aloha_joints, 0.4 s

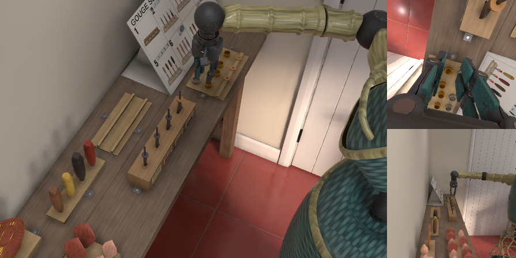R joints 79 49 102 102 84 95 -60, 758 -232 142, 0 1 -100, 93 38 0, 26. Torso joints 629. Base. Camera -61 630 1497, 41 -41 -81, -68 -74 3
[1.383, 0.847, 1.778, 1.774, 1.468, 1.658, -1.048, 0.24, 0.629, 0.000, 0.000, 0.000]

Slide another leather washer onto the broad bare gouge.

[1.322, 0.951, 1.759, 1.739, 1.430, 1.579, -1.183, 0.24, 0.629, 0.000, 0.000, 0.000]
